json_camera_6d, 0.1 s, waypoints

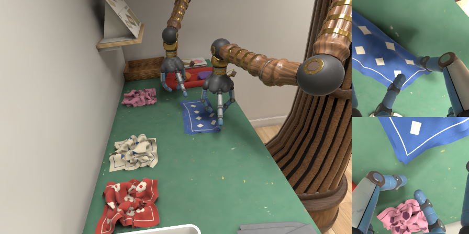R -10 -162 1300, 7 86 51, -91 26 -33, 28, tips 0 -23 179, 142 0 161, 0 24 179, -145 0 158. L 191 -38 1097, 3 85 53, 100 0 -6, 36, tips 0 28 179, 146 0 157, 0 -28 179, -146 0 157. Base. Camera 644, -10 -84 -52
{"right": {"position": [-0.010, -0.162, 1.300], "rotation": [0.416, 0.441, -0.795, -0.907, 0.264, -0.328], "gripper": 0.028, "thumb": [0.000, -0.023, 0.179], "index": [0.142, 0.000, 0.161], "middle": [0.000, 0.024, 0.179], "ring": [-0.145, 0.000, 0.158]}, "left": {"position": [0.191, -0.038, 1.097], "rotation": [0.050, -0.533, 0.845, 0.998, -0.001, -0.059], "gripper": 0.036, "thumb": [0.000, 0.028, 0.179], "index": [0.146, 0.000, 0.157], "middle": [0.000, -0.028, 0.179], "ring": [-0.146, 0.000, 0.157]}, "base": [0.000, 0.000, 0.000]}

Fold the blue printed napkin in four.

{"right": {"position": [-0.011, -0.160, 1.297], "rotation": [0.330, 0.470, -0.819, -0.940, 0.241, -0.241], "gripper": 0.029, "thumb": [0.000, -0.024, 0.179], "index": [0.147, 0.000, 0.157], "middle": [0.000, 0.025, 0.179], "ring": [-0.146, 0.000, 0.158]}, "left": {"position": [0.192, -0.056, 1.140], "rotation": [0.024, -0.533, 0.846, 0.999, -0.023, -0.043], "gripper": 0.036, "thumb": [0.000, 0.027, 0.179], "index": [0.146, 0.000, 0.157], "middle": [0.000, -0.028, 0.179], "ring": [-0.146, 0.000, 0.157]}, "base": [0.000, 0.000, 0.001]}
